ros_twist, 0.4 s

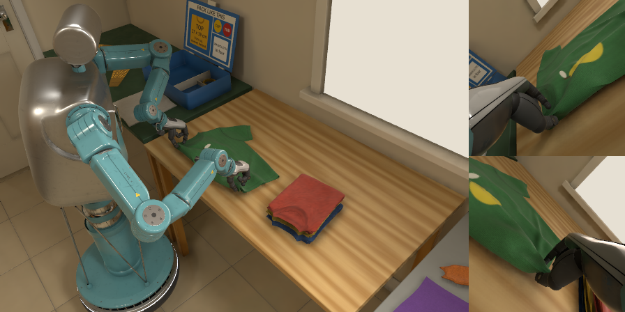R 497 -273 34, 0 0 -100, 93 37 0, 11, tips 15 28 124, 15 65 125, 6 43 74. L 367 60 34, 0 0 -100, -94 -35 0, 9, tips 15 -30 124, 15 -64 125, 6 -43 73. Base. Camera 196 -1210 989, 23 73 -64, 93 -35 -7

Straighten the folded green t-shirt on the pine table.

right_twist: {linear: {x: -0.012, y: -0.005, z: -0.005}, angular: {x: 0.00, y: 0.00, z: 0.00}}
right_gripper: {position: 0.020}
right_thumb: {thumb_x: 0.000, thumb_y: -0.013, thumb_z: 0.000}
right_index: {index_x: 0.001, index_y: 0.014, index_z: 0.000}
right_middle: {middle_x: 0.000, middle_y: 0.000, middle_z: 0.000}
left_twist: {linear: {x: -0.011, y: -0.004, z: -0.004}, angular: {x: 0.00, y: 0.00, z: 0.00}}
left_gripper: {position: 0.019}
left_thumb: {thumb_x: 0.000, thumb_y: 0.012, thumb_z: 0.000}
left_index: {index_x: 0.001, index_y: -0.014, index_z: 0.000}
left_middle: {middle_x: 0.000, middle_y: 0.000, middle_z: 0.000}
cmd_vel: {linear: {x: 0.000, y: 0.000}, angular: {z: 0.000}}
